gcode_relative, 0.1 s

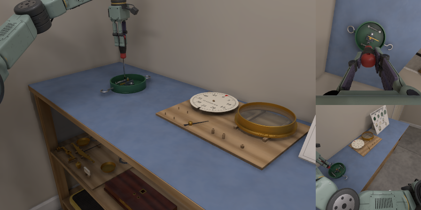R 815 241 208, 0 0 -100, -89 -46 0, 31. Base. Camera 201 -767 444, 56 71 -42, 77 -63 -3

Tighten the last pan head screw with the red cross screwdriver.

G91 G1 X0.2 Y0.5 Z0.0 A0.0 B0.0 C11.9 S21.9
